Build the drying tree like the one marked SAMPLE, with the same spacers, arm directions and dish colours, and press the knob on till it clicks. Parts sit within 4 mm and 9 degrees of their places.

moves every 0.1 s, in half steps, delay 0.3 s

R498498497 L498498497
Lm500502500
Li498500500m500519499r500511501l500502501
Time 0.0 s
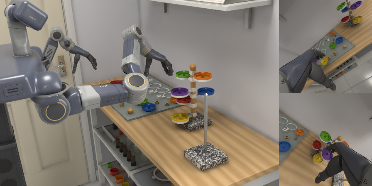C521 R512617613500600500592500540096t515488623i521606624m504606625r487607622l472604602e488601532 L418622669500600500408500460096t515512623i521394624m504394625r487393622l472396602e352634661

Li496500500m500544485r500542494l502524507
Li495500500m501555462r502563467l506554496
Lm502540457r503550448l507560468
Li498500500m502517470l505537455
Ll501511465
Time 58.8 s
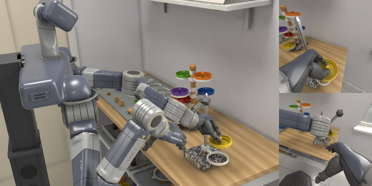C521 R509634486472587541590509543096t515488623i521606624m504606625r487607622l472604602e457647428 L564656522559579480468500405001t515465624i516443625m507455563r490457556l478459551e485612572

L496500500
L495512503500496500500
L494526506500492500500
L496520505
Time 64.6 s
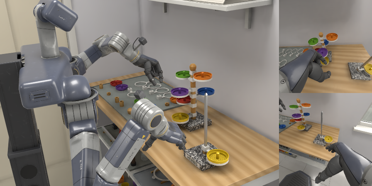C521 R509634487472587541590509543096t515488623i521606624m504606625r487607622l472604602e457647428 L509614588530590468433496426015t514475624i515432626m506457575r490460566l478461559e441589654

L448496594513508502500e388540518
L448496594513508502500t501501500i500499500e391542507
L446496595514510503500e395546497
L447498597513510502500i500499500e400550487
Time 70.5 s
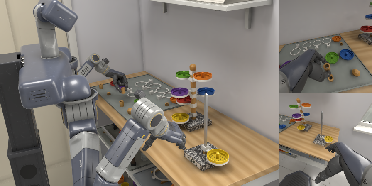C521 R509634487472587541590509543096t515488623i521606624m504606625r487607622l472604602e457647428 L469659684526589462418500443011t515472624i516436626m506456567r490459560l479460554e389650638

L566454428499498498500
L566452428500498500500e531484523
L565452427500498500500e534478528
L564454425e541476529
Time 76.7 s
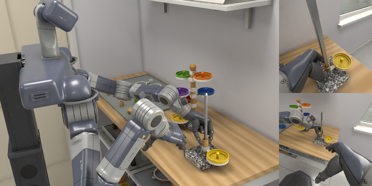C521 R509634486472587541590509543096t515488623i521606624m504606625r487607622l472604602e457647428 L555666541511588454403500477010t516471624i516437625m506455563r490457556l478458551e471635616

L498494501t500501500i500499500
L496490505t500502500i500498500
L490480522t500503500i500497500
L484468546500498500500t500504500i500496500
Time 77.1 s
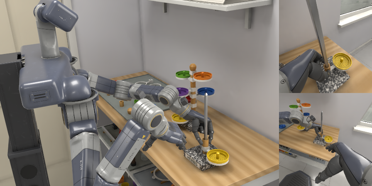C521 R509634486472587541590509543096t515488623i521606624m504606625r487607622l472604602e457647428 L555666541511588455403500476011t516472624i515436625m506455563r490457556l478458551e471635616

L464464567500492500500t500505500i500494500m500501505r500501504l500500502e470500550
L442466576500486500500m500500506l501502505e456506558
L424476575500478500500i500497500m500500506r500503505l500501503e445518555
L415484572500474500500i500499500m500500506r500501505l501502505e441524549
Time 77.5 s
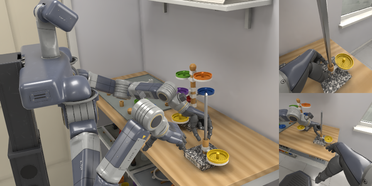C521 R509634486472587541590509543096t515488623i521606624m504606625r487607622l472604602e457647428 L553661547512588455403500475017t515476624i515432626m506455563r490457556l478458551e468635623

L411488569500472500500m500501505r500501505e437526542
L414488570498472501500r500499503e435526536
L416490573499472503500m500500502r500500502l500500502e433524532
L419492578501472502500i500501500e432522531
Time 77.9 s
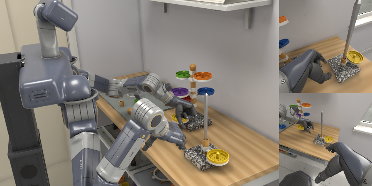C521 R509634487472587541590509543096t515488623i521606624m504606625r487607622l472604602e457647428 L537656564520588457409501459021t515478624i515428626m506456571r490460563l478460557e454639634

L425494584501472502500t500499500e425520528
L433496589501472502500e420518524
L440498594501472502500e417514521
L447502597498472501500i500501500e415514515
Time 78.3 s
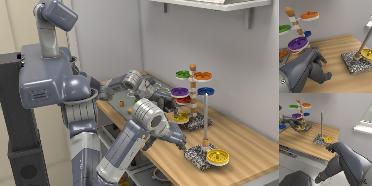C521 R509634487472587541590509543096t515488623i521606624m504606625r487607622l472604602e457647428 L520654580528588462419501441021t515479624i515428626m507457574r490460566l478461559e439645641

L457502602500472500500e416512510
L465504602501474502500e420508505
L468504604501476502500e427504500
L471506605500474500500i500501500e432504497
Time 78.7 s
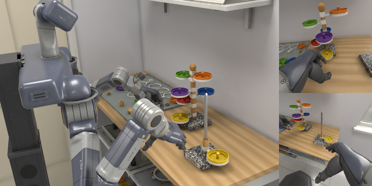C521 R509634487472587541590509543096t515488623i521606624m504606625r487607622l472604602e457647428 L509654601536588468434500425020t515478624i515429626m507457574r490460566l478461559e420648644

L471504605500474500500i499500500e439504493
L470504603500474500500e447502491
L470504603500474500500e453500492
L470506603501474502500e461498494
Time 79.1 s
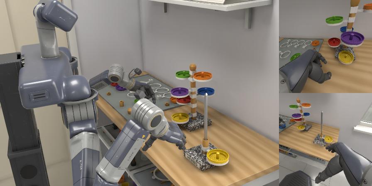C521 R509634487472587541590509543096t515488623i521606624m504606625r487607622l472604602e457647428 L502655624541588476449500414020t515478624i515429626m507457574r490460566l478461559e404649643

L470506603500476500500e465498493
L470508603502476499500e470498493
L467508603502474499500e476496496
L467510603500474500500i501501500e482496497
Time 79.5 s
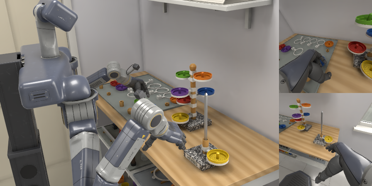C521 R509634487472587541590509543096t515488623i521606624m504606625r487607622l472604602e457647428 L496656647544588484467499406020t515478624i515429626m507457574r490460566l478461559e395649641

L465512602500476500500e485496498
L463512600502476499500e487494498
L462514599503476501500e491494501
L462514599501476502500t500501500e499492506
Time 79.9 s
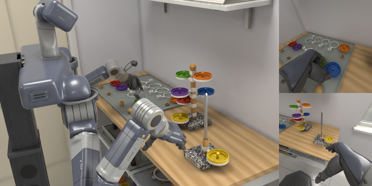C521 R509634487472587541590509543096t515488623i521606624m504606625r487607622l472604602e457647428 L490658670547588492485499401020t515478624i515429626m507457574r490460566l478461559e390648640

L462516599500476500500t499499501i499500500e500492507
L462516599502476499500e504490510
L462516599502476499500t500499500e507488512
L464514598500478500500t500499500e512484516
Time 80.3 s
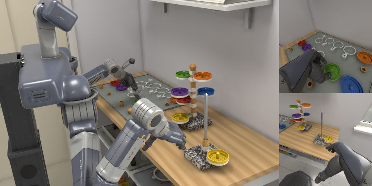C521 R509634487472587541590509543096t515488623i521606624m504606625r487607622l472604602e457647428 L482662693547588501502499400020t515478624i516430626m507457574r490460566l478461559e389646641

L464514598500478500500e517482520
L464516598502476499500e520480521
L465514592502478499500e523480521
L468512581503480501500e523478521
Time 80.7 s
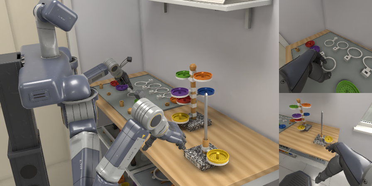C521 R509634487472587541590509543096t515488623i521606624m504606625r487607622l472604602e457647428 L474665715546588508519499402019t515477625i515429626m507457574r490460566l478461559e391643645

L478508559501486502500
L486504535500490500500
L493500516
L496498505
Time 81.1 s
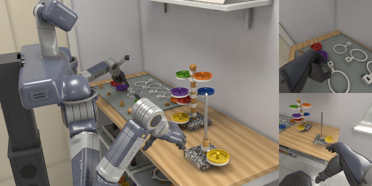C521 R509634487472587541590509543096t515488623i521606624m504606625r487607622l472604602e457647428 L467669734544588516534500406018t515477625i515429626m507457574r490460566l478461559e396638649

hold
hold
hold
hold
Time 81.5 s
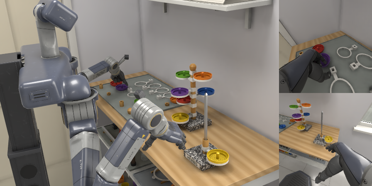C521 R509634487472587541590509543096t515488623i521606624m504606625r487607622l472604602e457647428 L466669738544588517537499407018t515477625i515429626m507457574r490460566l478461559e397638650

L500500496
L501498494
hold
L499498498
hold
L499500498
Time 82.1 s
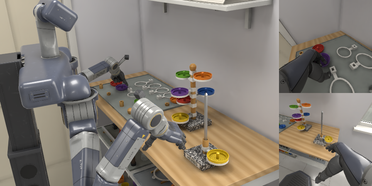C521 R509634487472587541590509543096t515488623i521606624m504606625r487607622l472604602e457647428 L466669738544588517537500407018t515477625i515429626m507457574r490460566l478461559e397638650

L508512502
L518526506
L521534508
L519536507t500495500i500505500
L512532504t500494500i500506500
L506526501t500494500i500506500
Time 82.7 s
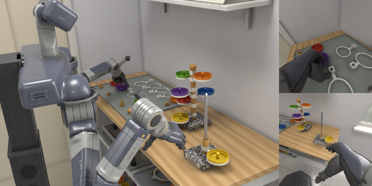C521 R509634487472587541590509543096t515488623i521606624m504606625r487607622l472604602e457647428 L469673739544588517537499407018t515477625i515429626m507457574r490460566l478461559e401639650

L502514499t500494500i501506500
L499504498t500499499i501503499
Lt500493497i501509497m500500499r500500499l501500499
Lt500486495i502515495m500500497r500500497l501500497
